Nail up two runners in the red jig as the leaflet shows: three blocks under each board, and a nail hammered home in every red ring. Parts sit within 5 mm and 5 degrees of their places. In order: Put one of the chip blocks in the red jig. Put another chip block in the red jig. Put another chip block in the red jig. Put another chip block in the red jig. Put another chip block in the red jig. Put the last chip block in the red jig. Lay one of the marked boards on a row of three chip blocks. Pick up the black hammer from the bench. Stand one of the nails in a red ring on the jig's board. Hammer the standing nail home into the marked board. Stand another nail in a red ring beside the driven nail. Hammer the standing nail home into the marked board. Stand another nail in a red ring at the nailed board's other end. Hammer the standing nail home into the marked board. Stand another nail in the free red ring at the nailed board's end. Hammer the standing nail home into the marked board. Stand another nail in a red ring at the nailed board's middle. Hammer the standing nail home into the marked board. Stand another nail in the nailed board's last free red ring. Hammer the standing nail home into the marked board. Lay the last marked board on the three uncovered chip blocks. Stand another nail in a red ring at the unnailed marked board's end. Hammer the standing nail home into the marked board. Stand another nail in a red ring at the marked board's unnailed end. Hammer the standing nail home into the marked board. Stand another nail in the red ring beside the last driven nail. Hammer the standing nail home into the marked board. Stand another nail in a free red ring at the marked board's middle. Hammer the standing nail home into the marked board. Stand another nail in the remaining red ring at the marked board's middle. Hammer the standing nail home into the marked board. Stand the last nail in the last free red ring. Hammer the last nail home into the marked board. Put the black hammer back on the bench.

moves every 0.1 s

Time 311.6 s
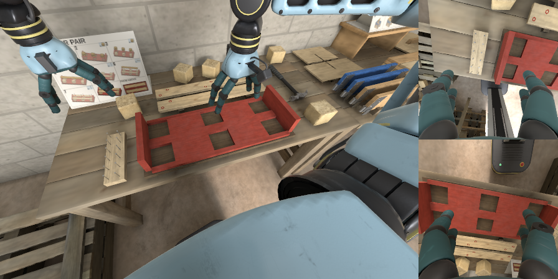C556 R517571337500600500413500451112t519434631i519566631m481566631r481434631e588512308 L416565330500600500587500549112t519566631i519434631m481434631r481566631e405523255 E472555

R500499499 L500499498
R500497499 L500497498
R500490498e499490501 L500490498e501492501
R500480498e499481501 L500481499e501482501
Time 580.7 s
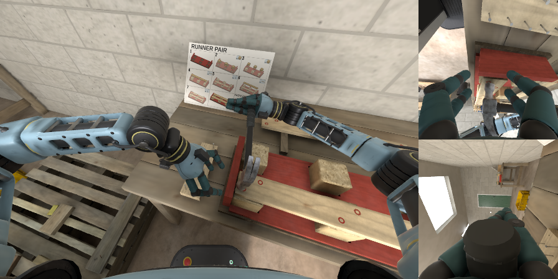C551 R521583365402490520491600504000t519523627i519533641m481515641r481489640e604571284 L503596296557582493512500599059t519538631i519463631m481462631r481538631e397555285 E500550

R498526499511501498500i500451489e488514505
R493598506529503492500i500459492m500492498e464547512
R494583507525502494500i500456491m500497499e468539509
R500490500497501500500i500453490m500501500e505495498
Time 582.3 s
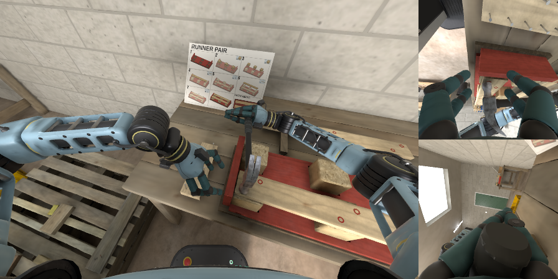C551 R520597366402490519494598518000t519524627i519534641m481511640r481484641e598577286 L503596296557582493512500599059t519538631i519463631m481462631r481538631e397555285 E500550

R505416491474498506500i500450489r500499500e531458491
R507395487470498507500i500444485
R501483495499500501500i500442483r500502499
R493578505525503494500i500441482m500491499
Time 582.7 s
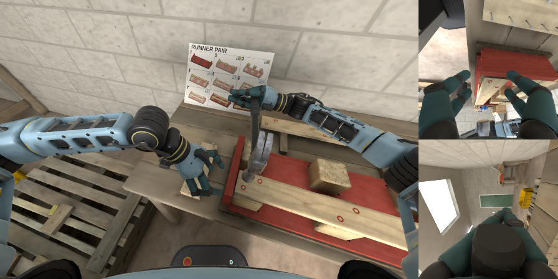C551 R522579365402490520490600503000t519522627i519532641m481512640r481487640e606567286 L503596296557582494512499599059t519538631i519463631m481462631r481538631e397555287 E500550

R492597508529503493500i500439480m500496500r500503499
R497535503510501497500i500438478e487515504
R504433493479499504500i500437478r500500501e525464496
R508387487466498507500r500504500
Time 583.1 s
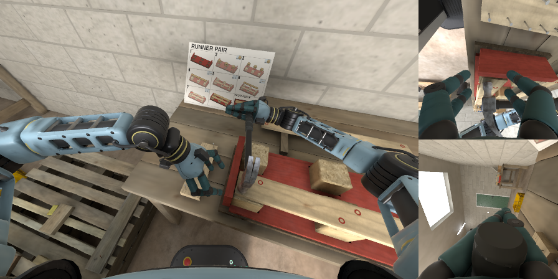C551 R521590366402491519493599511000t519522628i519531641m481510640r481488640e601574285 L503596296557582493512500599059t519538631i519463631m481462631r481538631e397555285 E500550

R502460493490500502500i500440480m500498499
R494565503521502495500i500453488m500493499e473534509
R492601508530502493500i500448485m500495499r500500499e461548513
R495562505517501495500i500445484m500499500r500502499
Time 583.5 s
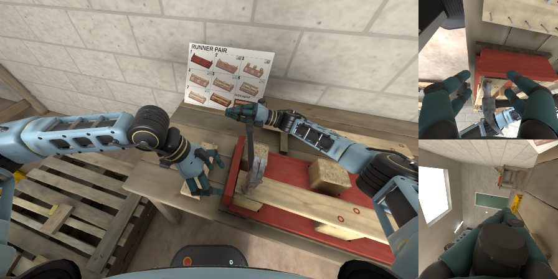C551 R520596367402490519493598519000t519523627i519532641m481510640r481486640e599576286 L503596296557582493512500599059t519538631i519463631m481462631r481538631e397555286 E500550

R503494498488501496500i500442482r500503499
R508456492471500495500i500442483r500507499
R509454492473501497500i500438479
Ri500437478m500498499
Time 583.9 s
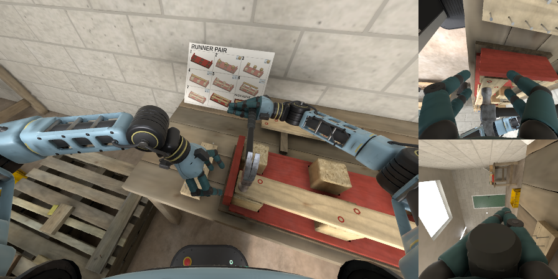C551 R523586365402500520498600493000t519522628i519531641m481517641r481490640e605569285 L503596296557582493512500599059t519538631i519463631m481462631r481538631e397555286 E500550

Rm500493499
Rm500494499r500499500 L499500500
Ri500438477r500498500
R499489497495500501500r500499500
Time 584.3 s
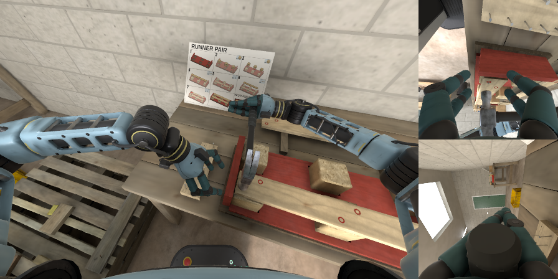C551 R523586365402499521498600493000t519522628i519531641m481517641r481489640e606568284 L503596296557582493512500599059t519538631i519463631m481462631r481538631e397555286 E500550

R498447495489499508500i500440480m500491498
R496419494488499514500i500438477m500490498e509476498
R492484500508500508500i500440479
R488577506532502497500i500438477m500487497
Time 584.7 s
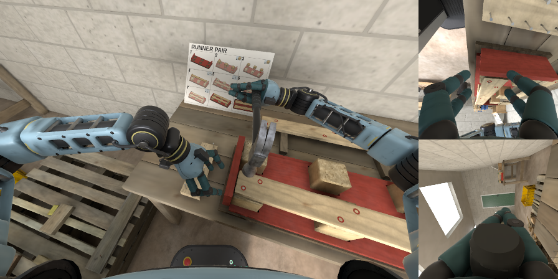C551 R522569365403489520487599491000t519522628i519531641m481512640r481489640e607564284 L503596296557582493512500599059t519538631i519463631m481462631r481538631e397555286 E500550

R490606507533503493500i500440479m500491498
R495557503516502496500i500438477m500494499
R503451495482499503500i500440479m500499500e518475497
R508388488463497508500i500438477m500504501r500501500e537443491
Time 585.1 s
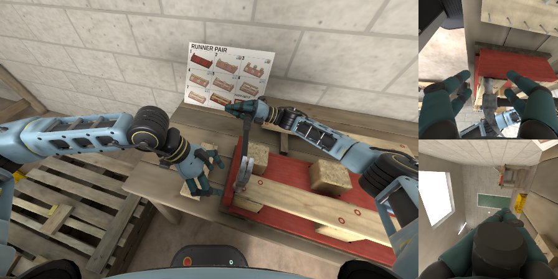C551 R520583366403489520490599507000t519521628i519530641m481508639r481489640e600575285 L503596296557582493512500599059t519538631i519463631m481462631r481538631e397555285 E500550

R504451493485499503500i500440479e516475497
R496558502517501496500i500454489m500498500e476527508
R492601507528502492500m500498500
R495557504516501496500i500449486
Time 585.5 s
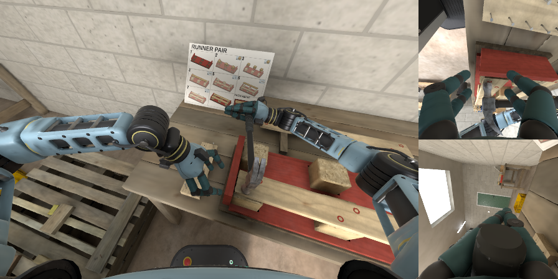C551 R520593367402488518491598517000t519523627i519533641m481511640r481489640e599575287 L503596296557582493512500599059t519538631i519463631m481462631r481538631e397555286 E500550

R502449496484500503500i500445485
R507386488464498507500i500443483e539445487
R503449492486500503500i500441481m500501500e517477496
R495557501518502496500i500440480m500495499e477527508
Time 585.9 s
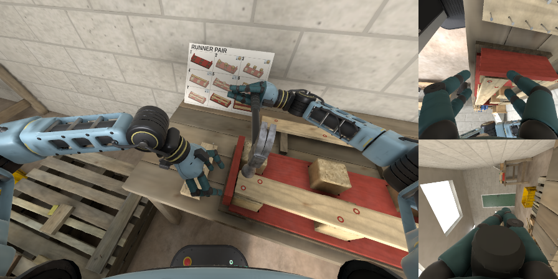C551 R521574365403488520487599498000t519522628i519531641m481514640r481489640e606566286 L503596296557582494512499599059t519538631i519463631m481462631r481538631e397555287 E500550

R493601507529503492500i500438478m500493499r500499500
R496557505517502496500i500438477m500497499r500502500
R503449497484499503500
R507386488464497508500
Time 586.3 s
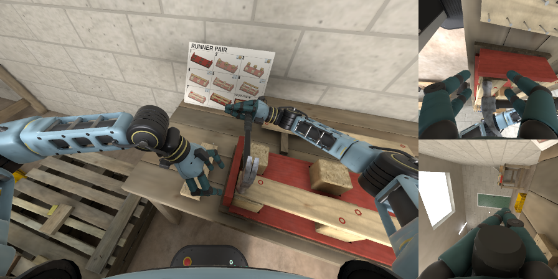C551 R520584366403489519489599506000t519521628i519530641m481512640r481488640e600575286 L503596296557582493512500599059t519538631i519463631m481462631r481538631e397555285 E500550

R504446492485499503500i500440479e517475496
R495554501517502496500i500451487r500499500e478525508
R492600507529503492500i500454489m500495500r500501500
R494562505518502495500i500449486r500504499
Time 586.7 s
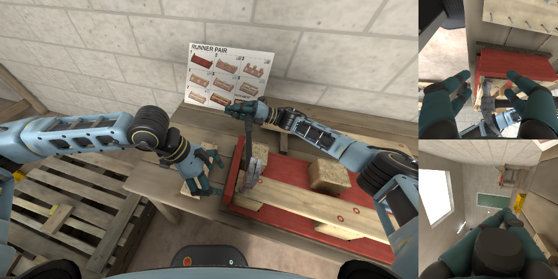C551 R520590367402489519491599514000t519522627i519532641m481511640r481488640e599575288 L503596296557582493512500599059t519538631i519463631m481462631r481538631e397555287 E500550

R502458497487499503500i500446485m500499500r500502499
R508385488464497508500i500443483
R505436491482499504500i500442481m500501500e521471494
R496545501515502497500i500441480m500495499e481521507
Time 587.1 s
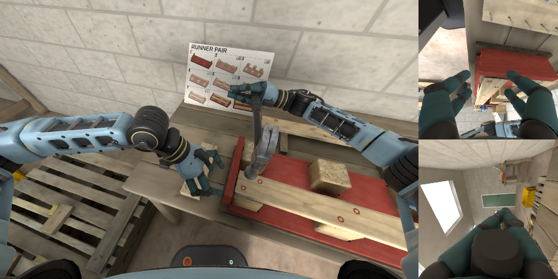C551 R521573365403488520487599497000t519522628i519531641m481515641r481490639e606567286 L503596296557582494512499599059t519538631i519463631m481462631r481538631e397555287 E500550

R492600507529503492500m500496499
R494570506520502495500i500438477m500498500r500499501
R501468498489500502500i500440479m500498499r500501500
R507385488463498508500i500438477m500498499
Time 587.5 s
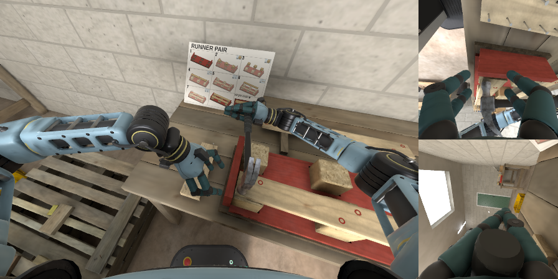C551 R520587366402489519490599508000t519522628i519531641m481512640r481489640e599576286 L503596296557582493512500599059t519538631i519463631m481462631r481538631e397555285 E500550

R505426490479499505500i500440479e525466493
R497536500513502497500i500443481m500494499e484518506
R492600507529503492500i500454489m500490499e463545512
R494579507522502494500i500450486m500497500
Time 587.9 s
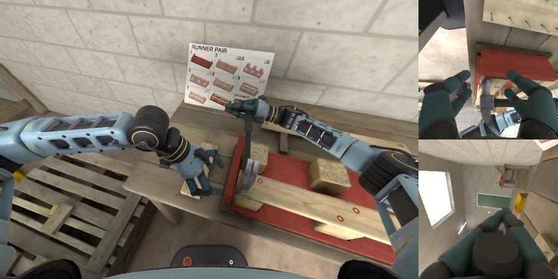C551 R520593367403489519492598516000t519522627i519532641m481510640r481489639e600575287 L503596296557582493512500599059t519538631i519463631m481462631r481538631e397555286 E500550

R502515500497501496500i500450487
R510468494473499494500i500444484m500501500
R512458493470499494500i500442482m500501500r500502500
R509472496480500496500i500440480m500502500r500501500
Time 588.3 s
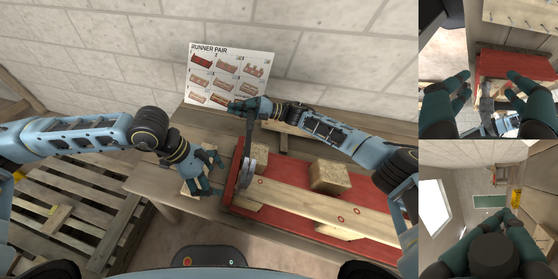C551 R522588366402498520497600498000t519522628i519531641m481516641r481490639e603570286 L503596296557582493512500599059t519538631i519463631m481462631r481538631e397555286 E500550

R503488499490500499500i500439479m500495499
Ri500438478m500495499
Ri500438477m500492499r500499500
R499496498495500500500m500490498
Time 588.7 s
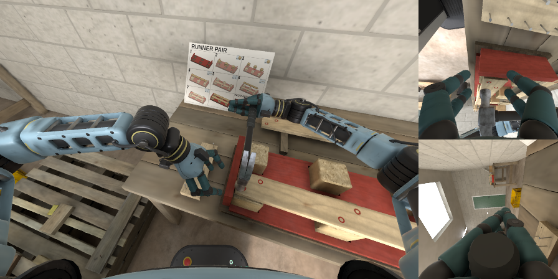C551 R523585366402500521498600493000t519522628i519530641m481518641r481490639e605568285 L503596296557582493512500599059t519538631i519463631m481462631r481538631e397555286 E500550

R499463497490499506500m500489498
R499418498485499514500i500440479m500488498e508474500
R495455502499499512500i500439477m500488498
R490548507524501501500i500440479m500487498
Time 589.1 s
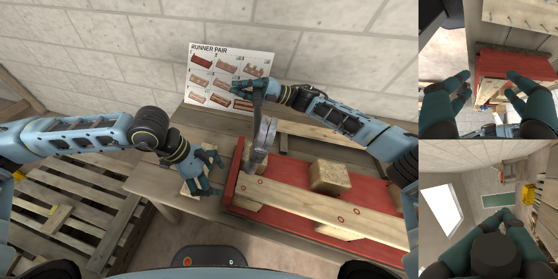C551 R522570367403489519487599491000t519521628i519530641m481509639r481489640e606564286 L503596296557582493512500599059t519538631i519463631m481462631r481538631e397555286 E500550

R489608508535503493500i500439477m500491498
R492588505526503494500i500440479
R499502499499501500500i500439477m500495499e500499501
R506407491469498506500i500440479m500503501r500501500e535453492
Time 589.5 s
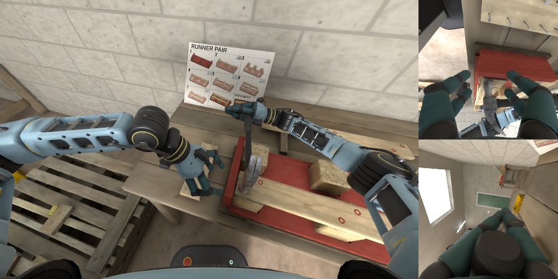C551 R520590368402488518490599512000t519521628i519530641m481504638r481489640e596577288 L503596296557582493512500599059t519538631i519463631m481462631r481538631e397555285 E500550

R507398490468498506500i500439477m500506501
R500491496497501500500i500440479m500505501
R493585504524503493500i500450486
R493597507528503493500m500498499
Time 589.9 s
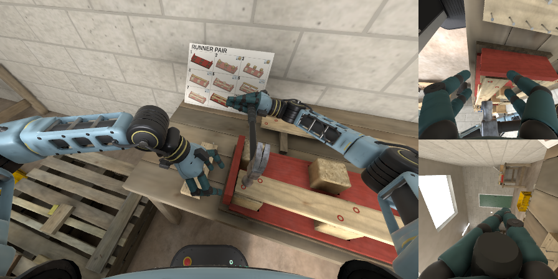C551 R521588369402488519491599512000t519522628i519531641m481513640r481490640e600572288 L503596296557582493512499599059t519538631i519463631m481462631r481538631e397555287 E500550

R497535503510501498500i500445483m500498499e485514505
R504436494479499504500e525468495
R508384488463497507500i500440480e540443490
R504450493485499503500e517476496
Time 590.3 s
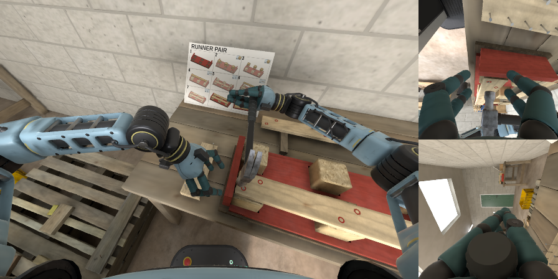C551 R522571367403487519486599495000t519521628i519530641m481517640r481490640e603569287 L503596296557582493512500599059t519538631i519463631m481462631r481538631e396555286 E500550

R495557503517502496500i500439478m500490499e475527509
R492604508530503492500i500441480m500494500
R494569505520502495500i500439477m500498500
R501473497491500502500i500440480
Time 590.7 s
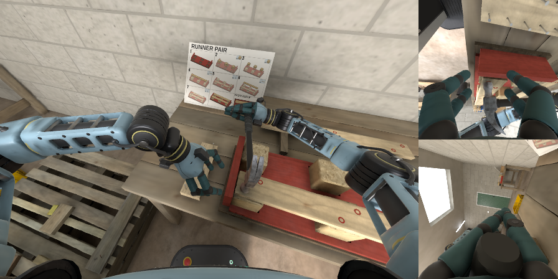C551 R520594369402488518491598517000t519521628i519530641m481510640r481490640e595577288 L503596296557582493512500599059t519538631i519463631m481462631r481538631e397555285 E500550

R507390490465498507500i500439477e539448490
R506413491474499505500i500440479m500501500e530460493
R498516499505501498500i500444481e492508503
R492597505527503492500i500455489m500492499e462545513
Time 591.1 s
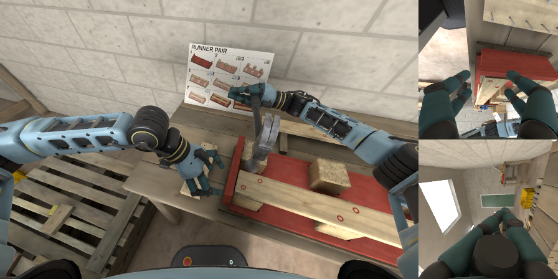C551 R522579369403489519489599503000t519521628i519530641m481512640r481490640e603568288 L503596296557582494512499599059t519538631i519463631m481462631r481538631e397555287 E500550

R492590507526502494500i500451486e462542511
R499534501506501496500i500450487m500496499e489512503
R507479495479500494500i500445484m500499500e520477496
R512460492469500494500i500444484m500501500e530462493
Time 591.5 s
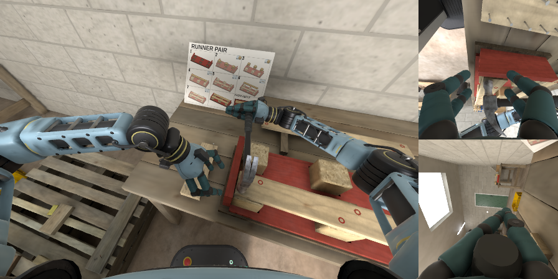C551 R522591369402495519495600504000t519522627i519532641m481511640r481490640e597575288 L503596296557582493512500599059t519538631i519463631m481462631r481538631e397555286 E500550

R510467494476501496500i500440480m500500499
R505484497487500498500i500441481m500495499
Ri500438478
R499498500i500440480m500497499
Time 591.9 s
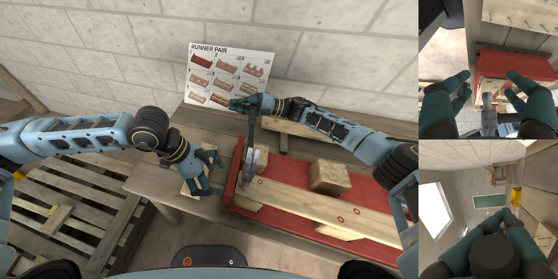C551 R524586368402500520498600492000t519522628i519531641m481516640r481490640e603568287 L503596296557582493512500599059t519538631i519463631m481462631r481538631e397555286 E500550

Ri500438477m500492499
Ri500440480m500491499 L500498498501501500500t500498500i500504500m500503500r500496500
Ri500438477m500489498 L501497500502503500500t500489499i500517498m500517498r500483498
Ri500440479m500490498 L503495503505507499500t500496500i500505500m500505500r500495500
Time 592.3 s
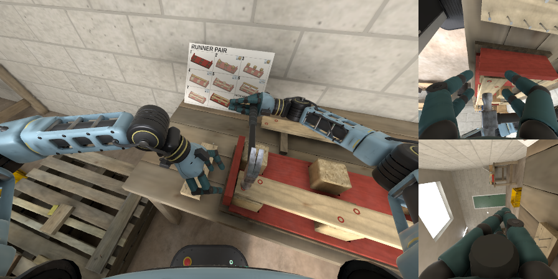C551 R524586368402499520498600493000t519522628i519531641m481515640r481490640e603568287 L503596296557582493514498599045t519532630i519471630m481470631r481530630e397555286 E500550

Ri500438477m500489498 L505492505508512498500t500486498i500520496m500520496r500480496
Ri500440479 L507489507511516498500t500502501i500495501m500496501r500505501
Ri500438477 L508487507512518498500m500494501
Ri500440479m500490498 L508487508512519498500
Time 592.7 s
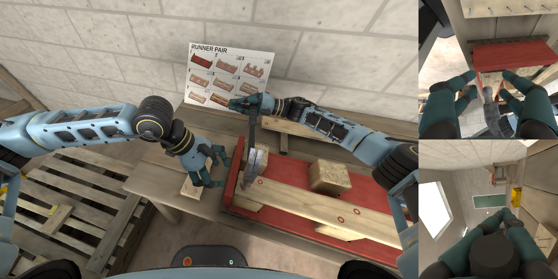C551 R524586368402499520498600493000t519522628i519531641m481515640r481490640e603568287 L506592299557582492533486594045t519532631i519470631m481470631r481530631e399554288 E500550

Ri500438477m500489498 L508487507512519498500
Ri500440479m500488498 L507487508513519497500
Ri500438477 L508486508513518497500
Ri500440479m500486497 L507487508513518497500
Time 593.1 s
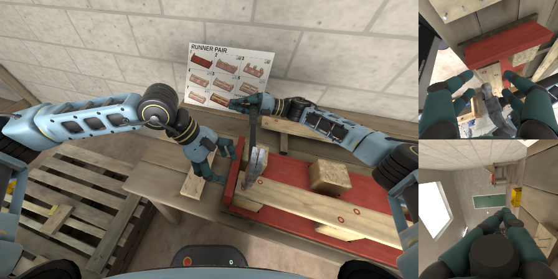C551 R524586368402499520498600493000t519522628i519531641m481514640r481490640e603568287 L509588302557581491552472580049t519533631i519468631m481468631r481533631e403553291 E500550

Ri500438477 L508487508512518498500
Ri500440479 L508487508512518498500
Ri500438477m500487497 L508487508512518498500
Ri500440479m500488497 L508487508513519497500
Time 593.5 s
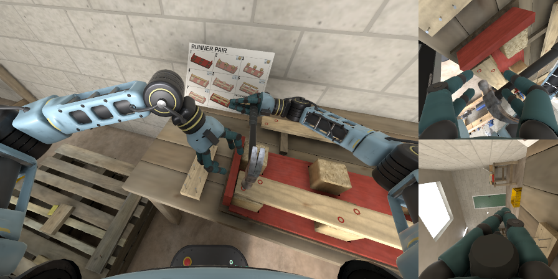C551 R523586368402499520498600493000t519522628i519531641m481511640r481490640e603568287 L511584305557582491566461564049t519533631i519467631m481468631r481533631e406552293 E500550

Ri500438477 L507487507513519497500
Ri500440479 L507487507512518497500
Ri500438477m500489497 L508487507512518497500
Ri500440479 L508487508512518498500
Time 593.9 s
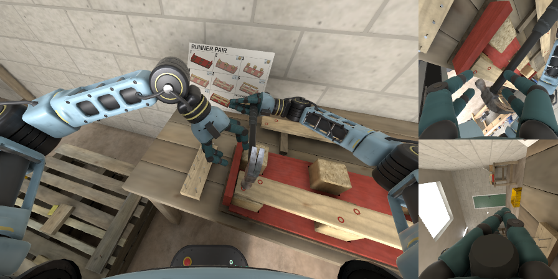C551 R524586368402499520498600493000t519522628i519530641m481509639r481490640e603568287 L515579309557581489578450538049t519533631i519467631m481468631r481533631e410552295 E500550

Ri500438477 L508487508513518498500
Ri500440479m500491498 L507486508513518498500
Ri500438477 L507487508513518497500
Ri500440479m500492498 L507487508512519497500
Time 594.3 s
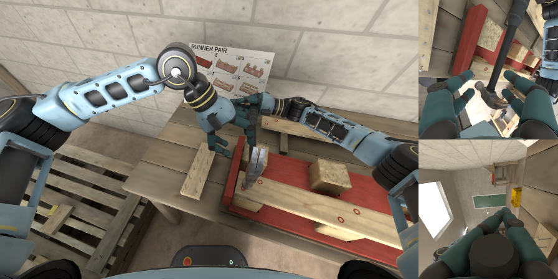C551 R524586368402499520498600493000t519522628i519530641m481510640r481490640e603568287 L517574312556582489582445511049t519533631i519467631m481468631r481533631e415550298 E500550

Ri500438477 L508487508512519497500
R499494499496500499500i500440479 L510491506512517498500
R498486500499499497500i500438477 L514500504510514498500
R497482501500499496500i500440479 L514507501507510498500
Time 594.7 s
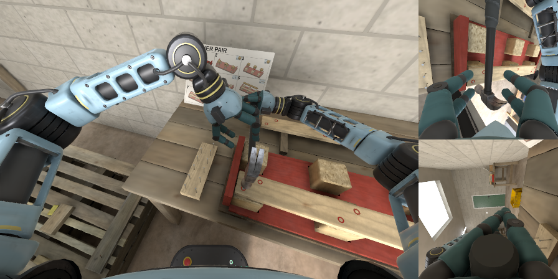C551 R523583369402500519499600496000t519522628i519530641m481509639r481490640e603567287 L522572315556582488581443487049t519533631i519467631m481468631r481533631e420550299 E500550

R497486500i500438477 L509507499504506499500
R498493500494500498500i500440479
R499497498492500499500i500438477
R499498498491500499500i500440479
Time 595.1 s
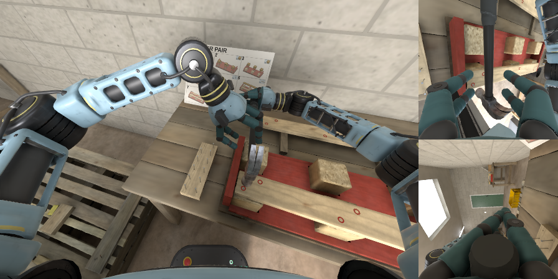C551 R523581369402502519501600495000t519522628i519530641m481509639r481490640e603565287 L523574315556582488580443483049t519533631i519467631m481468631r481533631e422550300 E500550

Ri500438477
R499498499493500500500i500440479m500492498
R499498499493500500500i500438477
Ri500440479
